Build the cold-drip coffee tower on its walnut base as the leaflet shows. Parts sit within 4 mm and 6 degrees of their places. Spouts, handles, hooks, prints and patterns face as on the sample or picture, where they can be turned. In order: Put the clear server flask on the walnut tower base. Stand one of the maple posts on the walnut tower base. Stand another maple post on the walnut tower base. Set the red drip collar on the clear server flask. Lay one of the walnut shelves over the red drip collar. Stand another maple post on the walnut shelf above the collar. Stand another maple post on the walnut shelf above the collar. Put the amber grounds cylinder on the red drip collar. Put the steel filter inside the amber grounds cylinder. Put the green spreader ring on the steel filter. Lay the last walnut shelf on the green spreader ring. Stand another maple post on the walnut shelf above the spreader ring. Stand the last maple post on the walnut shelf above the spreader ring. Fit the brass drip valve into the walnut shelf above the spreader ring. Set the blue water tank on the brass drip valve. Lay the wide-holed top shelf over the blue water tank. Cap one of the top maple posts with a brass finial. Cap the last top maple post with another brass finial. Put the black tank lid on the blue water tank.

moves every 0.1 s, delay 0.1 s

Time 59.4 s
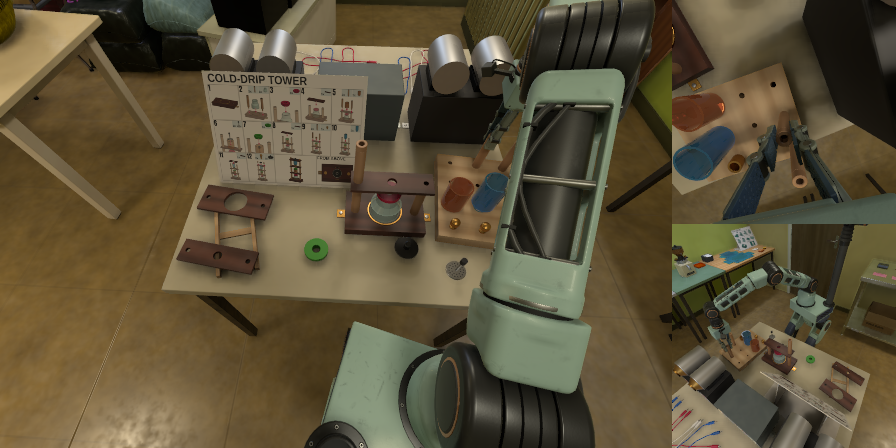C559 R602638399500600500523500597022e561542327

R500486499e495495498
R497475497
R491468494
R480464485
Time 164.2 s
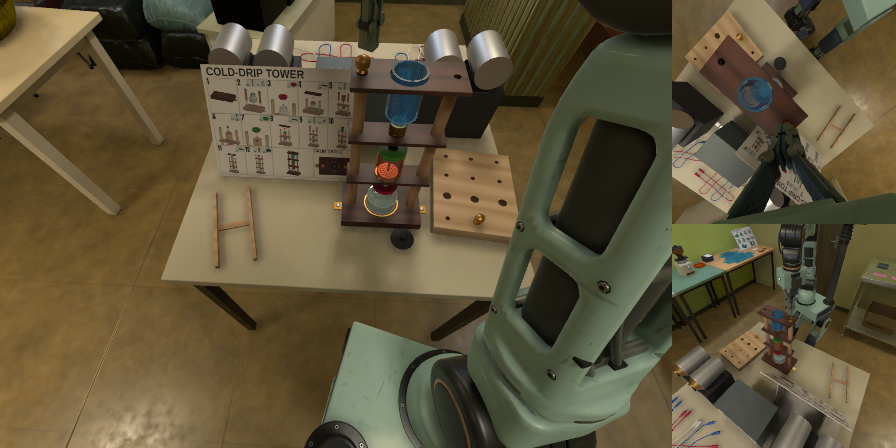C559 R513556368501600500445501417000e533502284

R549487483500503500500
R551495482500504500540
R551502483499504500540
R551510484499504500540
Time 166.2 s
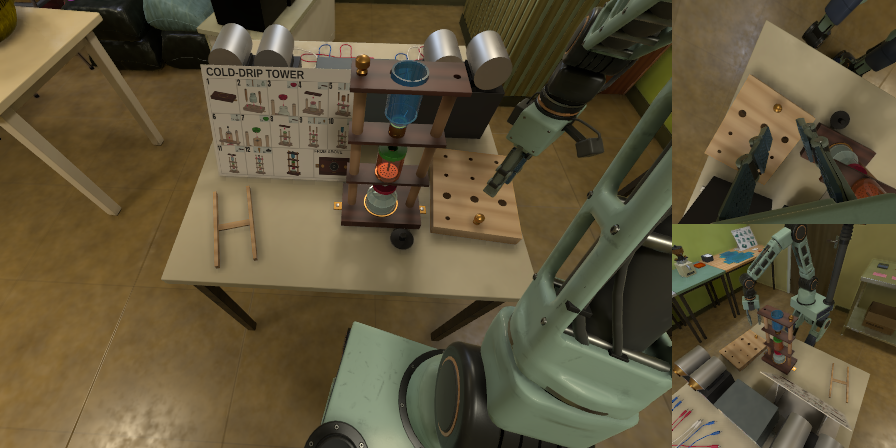C559 R588627351500600499422500438043e553505290

R509550501501503500500
R507546500501502500500
R503532500
R500521500
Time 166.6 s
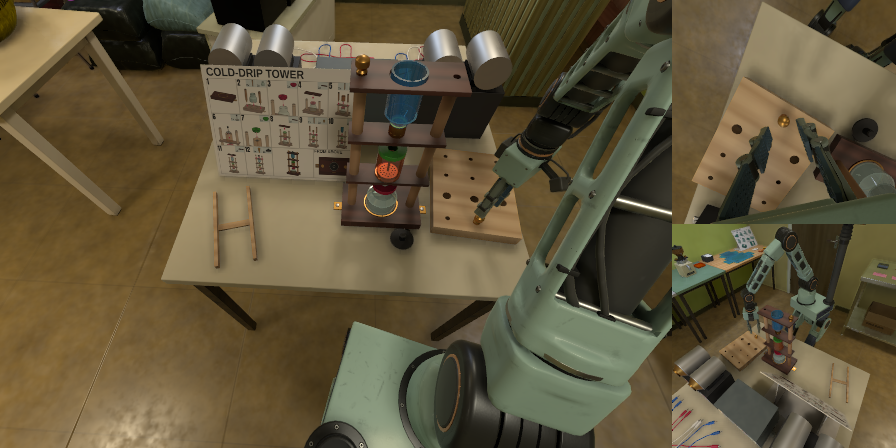C559 R591646351500600500420500440043e558513301

R500509500
hold
hold
hold
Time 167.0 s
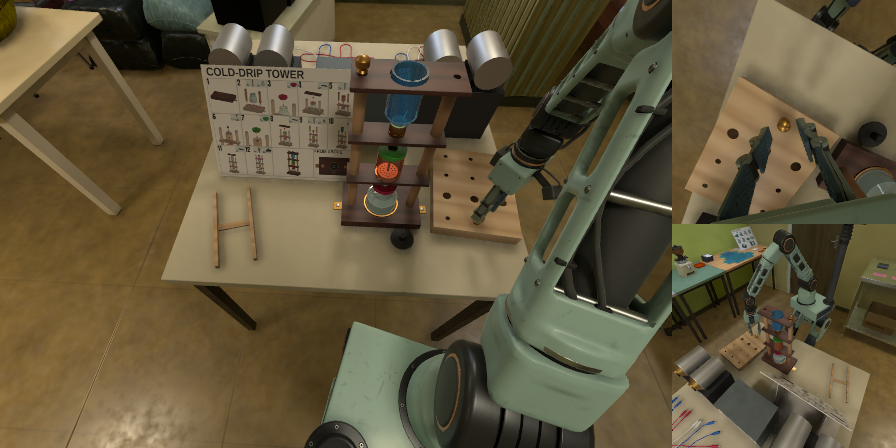C559 R591649351500600500420500440043e559513302

hold
R500503500
R500508500500501500500
R500514500
R500517500
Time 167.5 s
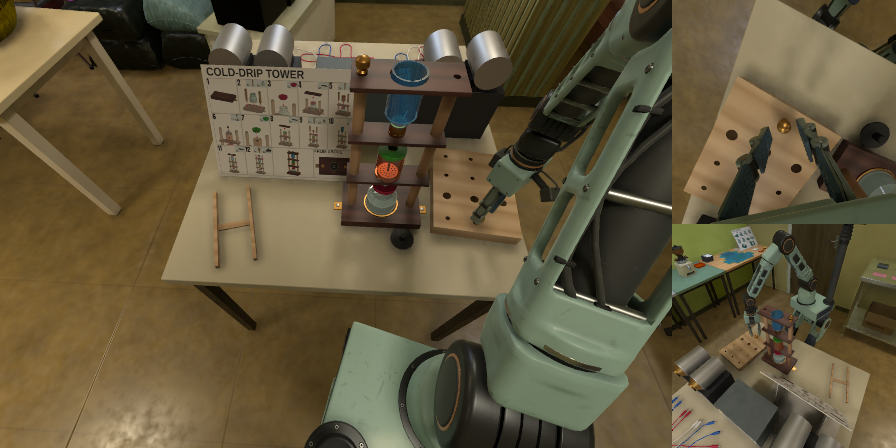C559 R591652351500600500420500441043e560515304

R500515500
R500510500500500500460
R500506500500500500460
R500503501500500500460
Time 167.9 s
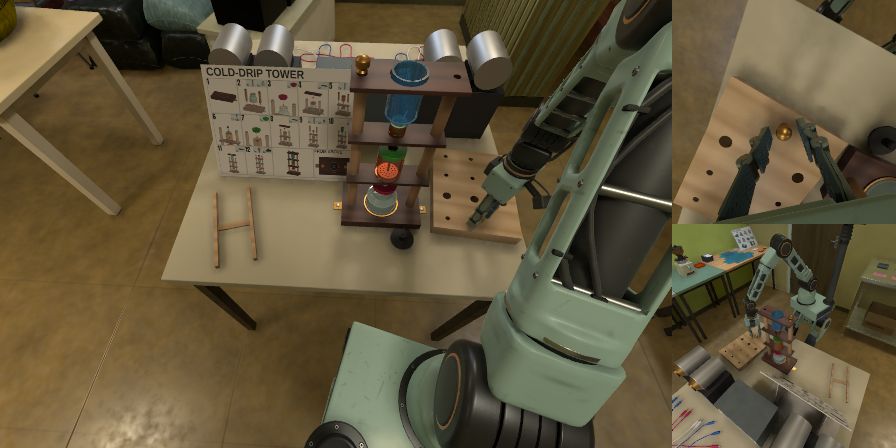C559 R591657351500600500420500441036e561518306

R500501500500500500464
hold
hold
hold
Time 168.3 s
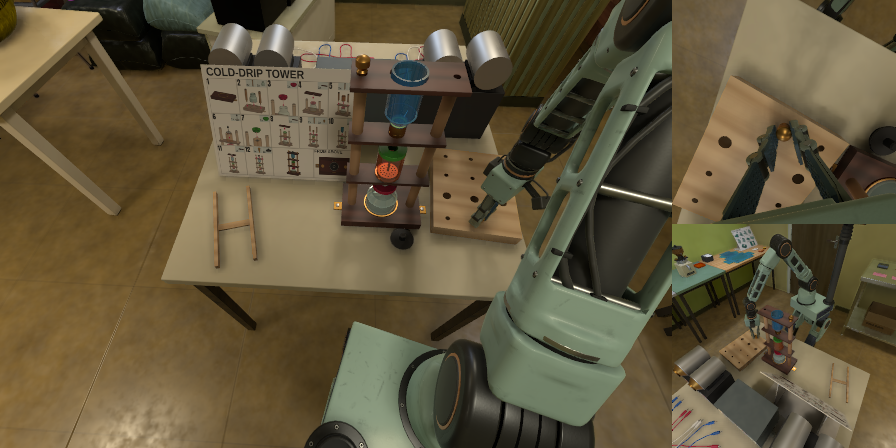C559 R591657351500600500420500441022e561518307

hold
R500494500
R499485500
R498471501
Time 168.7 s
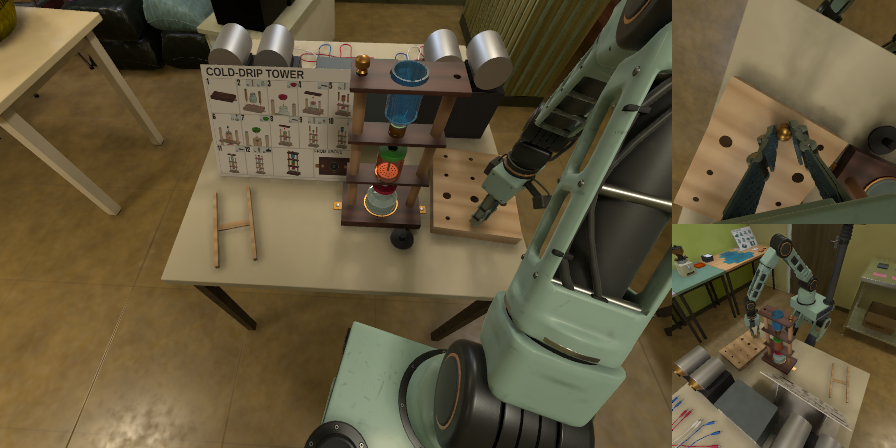C559 R591654351500600500420500441022e560516305

R497460501e485482480
R494452503500502500500e482480477
R490448504500504500500
R488446505499506500500
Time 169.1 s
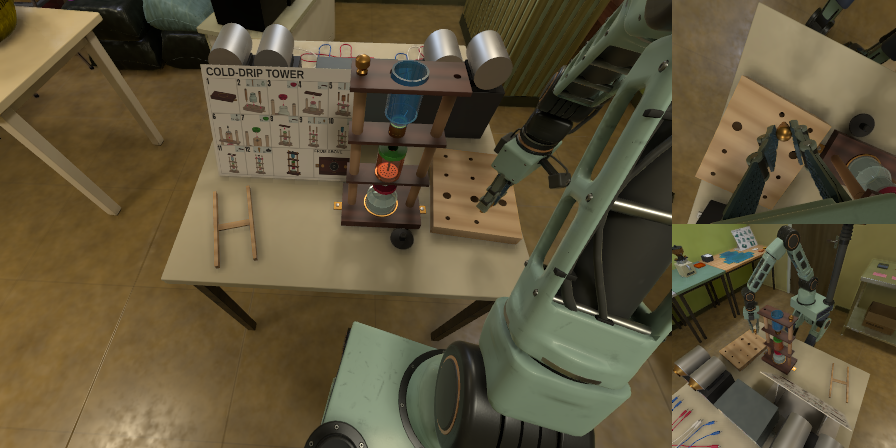C559 R588635352501600501418501443022e553508295

R487447505499506500500
R486448506500505500500
R486448506500505500500
R485449505500505501500
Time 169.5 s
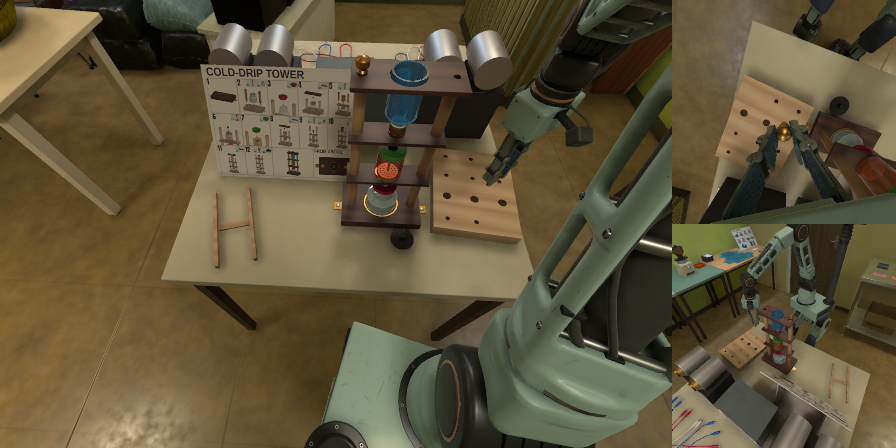C559 R582612355501600500413501450022e548502284

R485450506500506501500
R484448507499506500500
R484450506499505500500
R484451507500505500500
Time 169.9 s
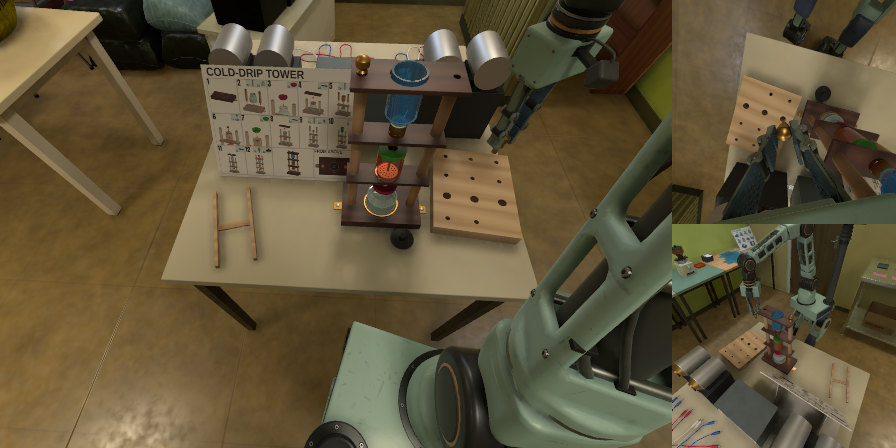C559 R575589357501600500409501458022e545499277

R484449507500505501500
R482450507500505501500
R480453508500505500500
R475456509500505500500
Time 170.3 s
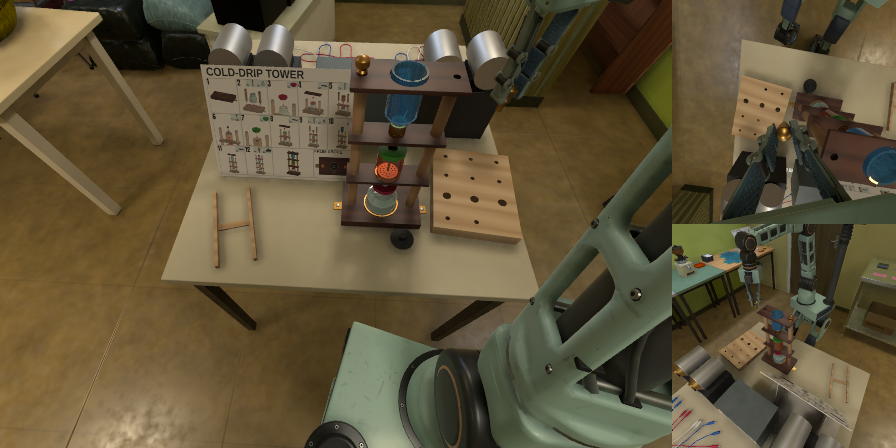C559 R568567360501600500406501465022e543498275

R469461512499505500500
R464477514499504500500
R463493514500503501500
R474505510
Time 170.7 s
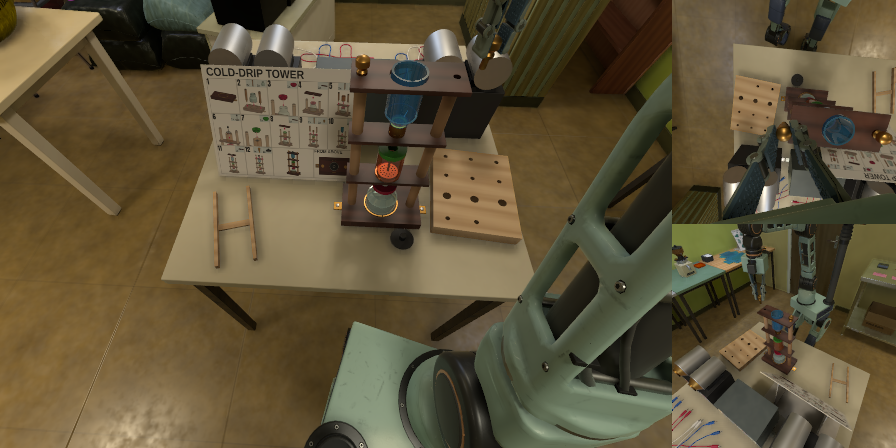C559 R553556365501600500404501471022e541500280

R488509505
R496507501
R499503500500500500500
hold
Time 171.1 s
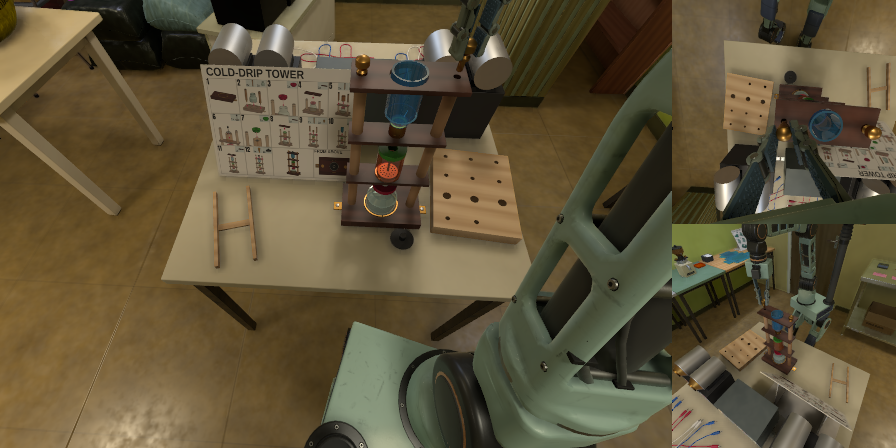C559 R550559367500600500404500471022e540500280

hold
R500501500500500499500
R500503500
R500505500500500499500
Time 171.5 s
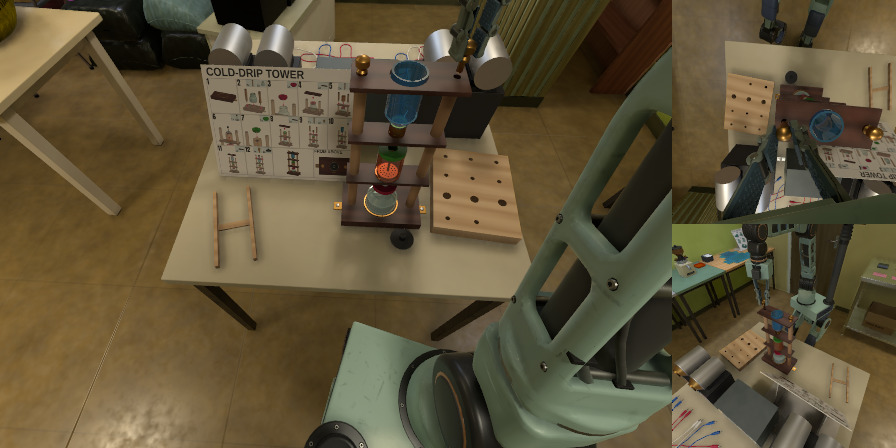C559 R550560367501600500404501471022e540500280

R500506500
R500506500501500499500
R500505500
hold
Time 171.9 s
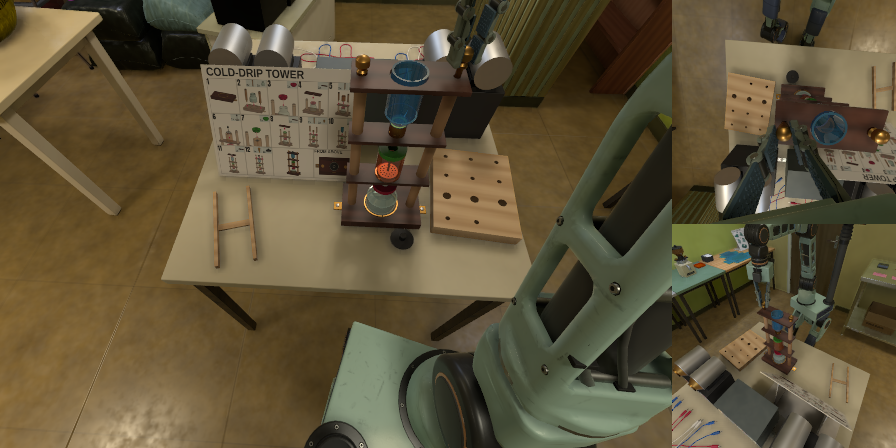C559 R550562367502600500404502471022e540500280

hold
hold
R500503500
R500505500
R500507500
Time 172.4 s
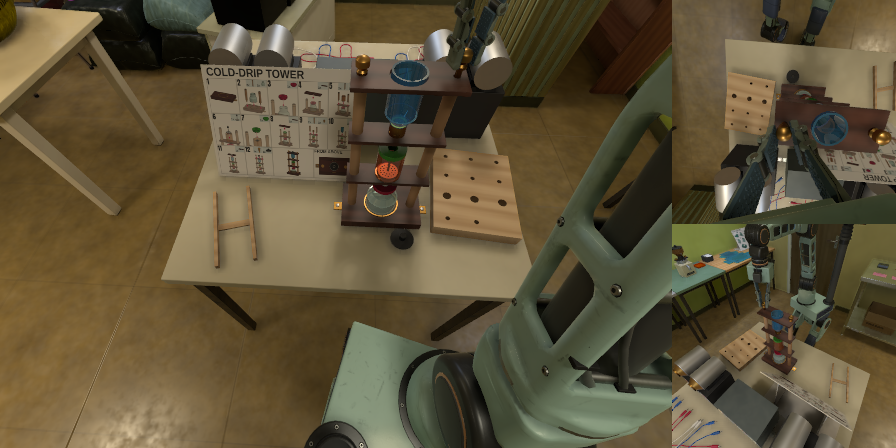C559 R550563367502600500404503471022e540499279

R500508500
R500510500
R501511500
R500511501
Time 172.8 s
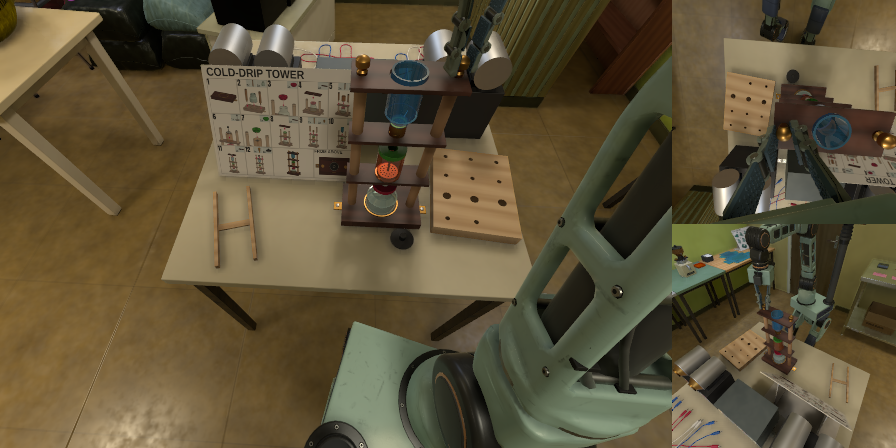C559 R550566367502600501404503471022e540499279

R500511501499500500500
R500512501
hold
hold
R500506501
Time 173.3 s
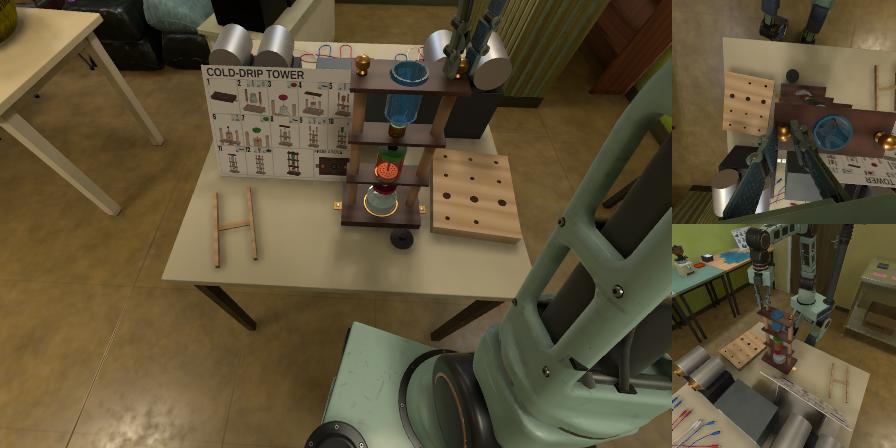C559 R550566367502600501404502471022e540499280

R500501501499500500510
R500500500
hold
hold
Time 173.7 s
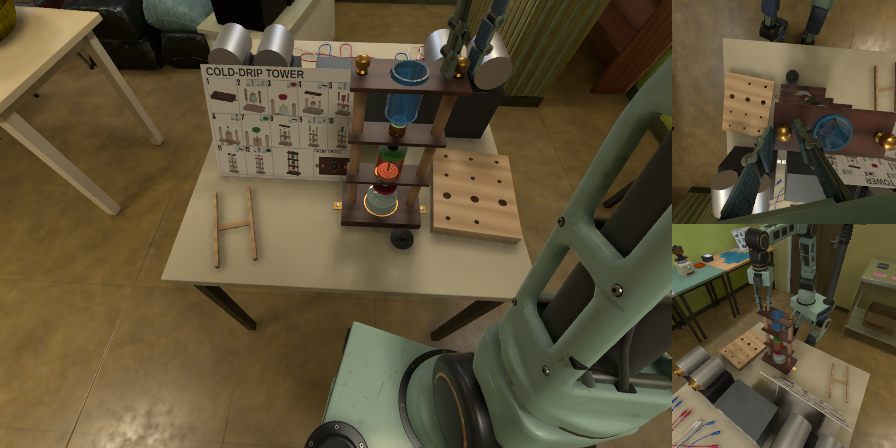C559 R550566367502600500404502471032e540499279

R501499501
R501493501
R500487500
R500484499500500501500
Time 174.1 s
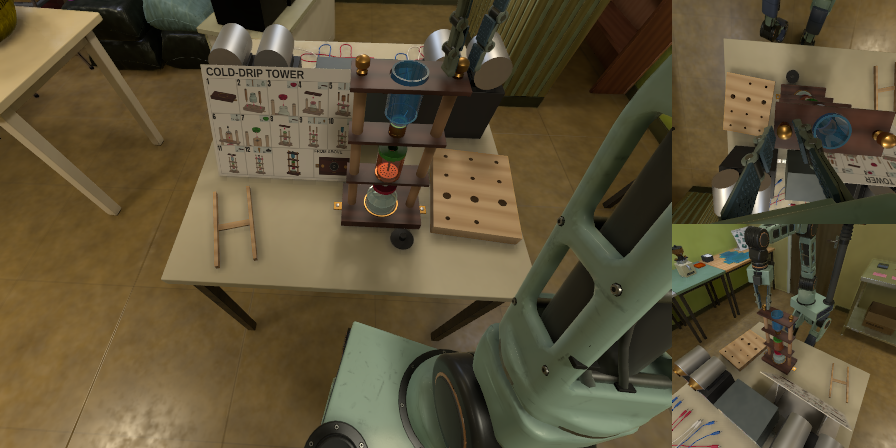C559 R550563367502600500404502471032e540500279

R500485500
R500491500500500501500
R500496500
R500499500
